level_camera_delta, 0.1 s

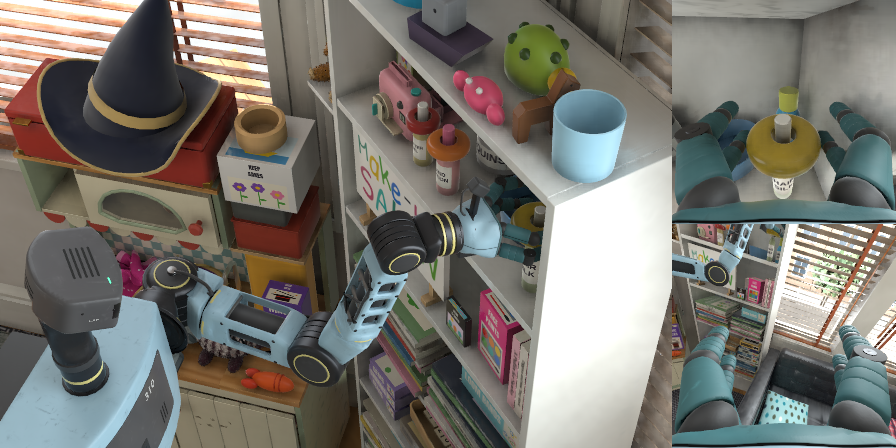R -278 1291 480, 78 11 62, 62 -26 -74, 112, tips 19 -66 131, 19 66 131, -19 66 131, -19 -66 131. L 223 1083 1038, 94 14 31, 31 0 -95, 95, tips 19 55 131, 19 -56 131, -19 -46 131, -19 46 132. Camera 2695, -5 72 69, 100 6 0

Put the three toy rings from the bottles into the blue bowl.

R500500500500500500500 L499475500500500500501t500500500i500499500m500510500r500489500
